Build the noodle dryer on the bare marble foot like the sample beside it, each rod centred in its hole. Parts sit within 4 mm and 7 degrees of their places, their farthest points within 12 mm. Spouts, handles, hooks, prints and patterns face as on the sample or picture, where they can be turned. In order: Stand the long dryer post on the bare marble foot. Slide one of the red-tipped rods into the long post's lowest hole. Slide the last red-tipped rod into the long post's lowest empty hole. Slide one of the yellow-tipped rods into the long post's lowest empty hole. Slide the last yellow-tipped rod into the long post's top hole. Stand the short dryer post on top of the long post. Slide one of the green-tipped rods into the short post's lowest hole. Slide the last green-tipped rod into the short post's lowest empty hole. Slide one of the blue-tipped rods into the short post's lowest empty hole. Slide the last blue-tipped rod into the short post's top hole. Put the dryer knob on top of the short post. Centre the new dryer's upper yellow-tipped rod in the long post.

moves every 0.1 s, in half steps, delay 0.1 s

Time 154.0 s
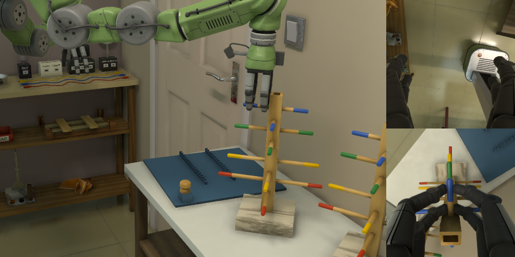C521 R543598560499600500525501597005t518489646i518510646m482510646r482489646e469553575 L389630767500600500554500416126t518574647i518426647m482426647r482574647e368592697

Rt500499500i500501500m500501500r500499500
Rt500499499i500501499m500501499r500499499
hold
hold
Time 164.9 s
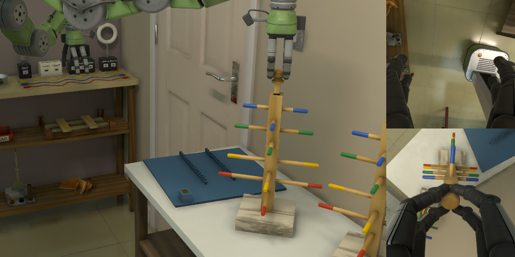C521 R553578557502600499516501599001t519492645i518508646m482508646r482491645e478534573 L389630767500600500554500416126t518574647i518426647m482426647r482574647e368592697

R496512501
R496512501
hold
hold
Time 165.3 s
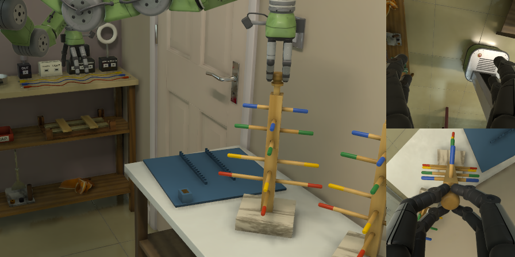C521 R553579558502600499516501599000t519492645i518508645m482508645r482491645e478535573 L389630767500600500554500416126t518574647i518426647m482426647r482574647e368592697

R498512499t499513493i500479489m500479489r500521489
R498516499t499521488i500469480m500469480r500531481
R498522499t499522487i500467478m500467478r500533479
R498530499r500533479
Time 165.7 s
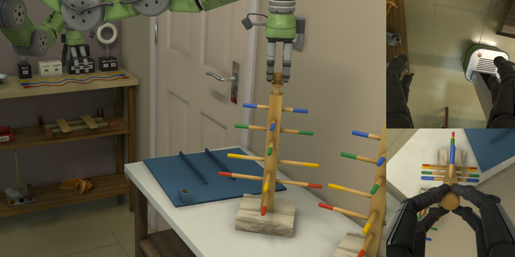C521 R553580558502600499516501599000t519493644i518507645m482507645r482492645e478536573 L389630767500600500554500416126t518574647i518426647m482426647r482574647e368592697

R497536497501500504500m500468479
R497542497
R497544497
R499542496
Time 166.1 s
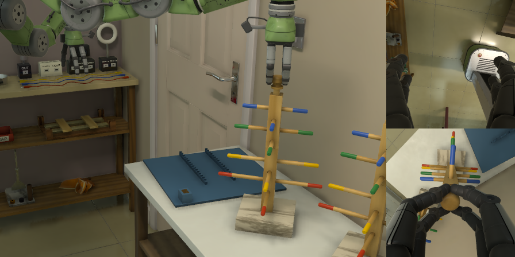C521 R553582557502600499516501599000t519494644i518507644m482506644r482492644e479538573 L389630768500600500554500416126t518574647i518426647m482426647r482574647e368592697

hold
R497522497
R495514497
R496510499
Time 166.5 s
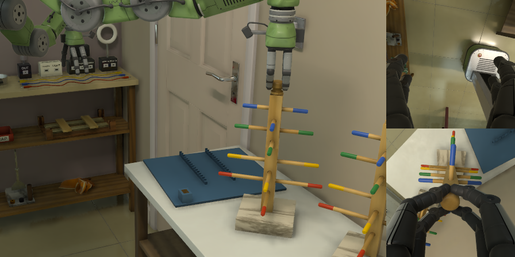C521 R553585557502600499516501599000t519494644i518507644m482506644r482492644e479539573 L389630767500600500554500416126t518574647i518426647m482426647r482574647e368592697

R498508499
Ri500469480m500469480r500532480
Rt499513493i500478488m500478488r500523488
Rt499498500i500498498m500498498r500503498
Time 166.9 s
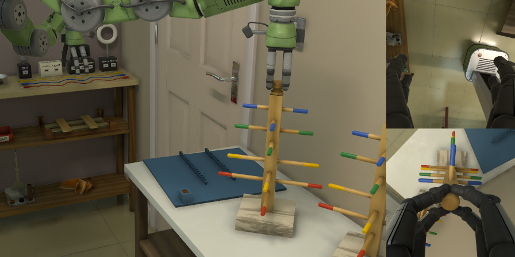C521 R553584557501600499516500599000t519494644i518507644m482506644r482492645e479538573 L389630767500600500554500416126t518574647i518426647m482426647r482574647e368592697

Rt499487502i500512502m500513502r500489502
Rt499485502i500514502m500515502r500487502
Rt499485503i500515503m500516503r500487502
Rt500493501i500509501m500509501
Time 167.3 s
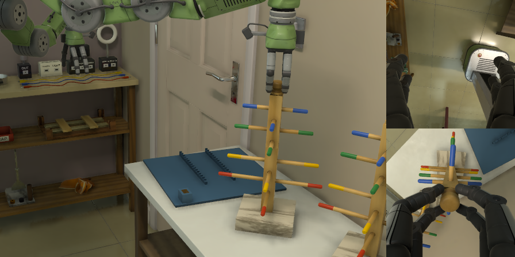C521 R553586557501600499516500599025t518479646i518520646m482520646r482480646e479539573 L389630767500600500554500416126t518574647i518426647m482426647r482574647e368592697

R496496499t500499500i500502500m500502500r500498500
Rt500502500i500499500m500499500r500501500
R494490502i500498500m500498500
R496482501
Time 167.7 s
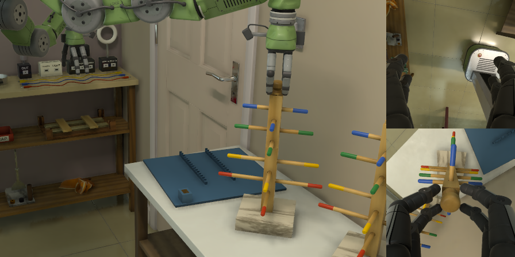C521 R553586557501600500516500599028t519478647i518522647m482522647r482478647e479539573 L389630767500600500554500416126t518574647i518426647m482426647r482574647e368592697

R498470501
R498462501
R496466499
R496474499
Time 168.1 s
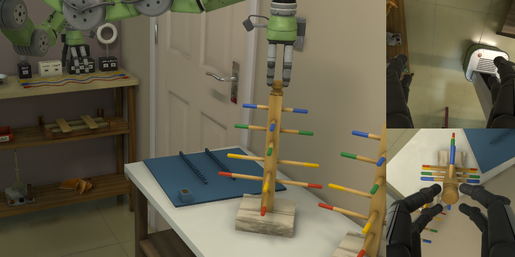C521 R553579557501600499516500599026t518479647i518521646m482521647r482479647e479534573 L389630767500600500554500416126t518574647i518426647m482426647r482574647e368592697

hold
hold
R498498501
hold
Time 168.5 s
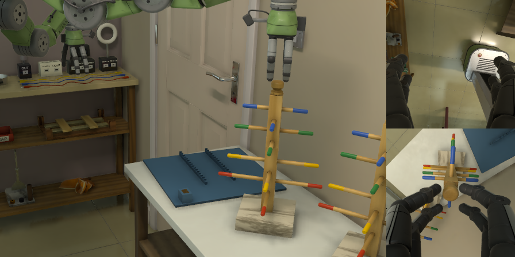C521 R553578557501600500516500599026t518479647i518521646m482521647r482479647e479533573 L389630767500600500554500416126t518574647i518426647m482426647r482574647e368592697

hold
R492498500t500503500i500497500m500497500r500503500
R486498502t500505500i500495500m500495500r500505500
R480498504t500505500m500495500r500505500
